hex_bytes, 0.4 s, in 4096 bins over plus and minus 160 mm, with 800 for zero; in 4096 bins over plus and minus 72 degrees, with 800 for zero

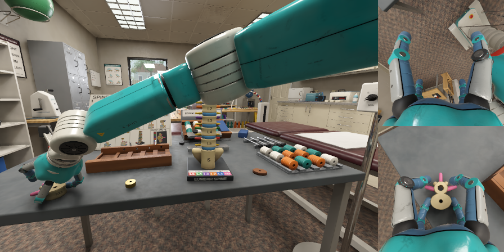R -356 211 333, -66 68 31, 74 52 42, 57, tips 0 -33 122, 30 0 122, 0 37 123, -37 0 123. L -358 -60 43, 0 100 0, 89 0 45, 126, tips 0 73 123, 73 0 123, 0 -73 123, -73 0 123. Base. Head -27 11. Camera 247, 0 19 98, 100 0 0

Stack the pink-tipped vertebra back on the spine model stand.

7F380680E8008008009288008387FF7C58007FE8008138027E6800806800800800800800800000800800800800800800800800800800800800800800800800800
